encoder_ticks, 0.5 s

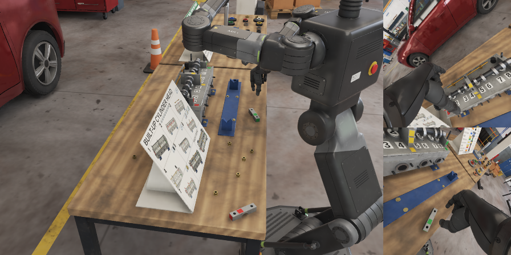R joints 81 12 -106 117 51 -101 135, 346 -12 133, -8 4 -100, 89 -45 -9, 20, tips 16 24 125, 15 75 126, 6 43 74, -10 40 66, -21 39 60. L joints 93 25 -81 87 55 -106 94, 560 148 338, 0 0 -100, -76 -65 1, 71, tips 15 12 123, 15 -104 124, 7 -44 74, -10 -40 66, -21 -39 60. Torso joints 376. Base. Camera -578 1078 860, 66 -52 -55, -62 -78 -1
2973,2188,844,3380,2631,895,3580,20,16,24,125,15,75,126,6,43,74,-10,40,66,-21,39,60,3109,2337,1131,3043,2672,839,3115,71,15,12,123,15,-104,124,7,-44,74,-10,-40,66,-21,-39,60,376,0,0,2048

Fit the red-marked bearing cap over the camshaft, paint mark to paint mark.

2974,2188,844,3380,2631,895,3580,65,15,-9,124,15,105,124,6,44,74,-10,40,66,-20,39,60,3109,2337,1131,3043,2672,839,3115,71,16,12,123,16,-106,124,7,-44,75,-10,-40,66,-22,-39,59,376,0,0,2048
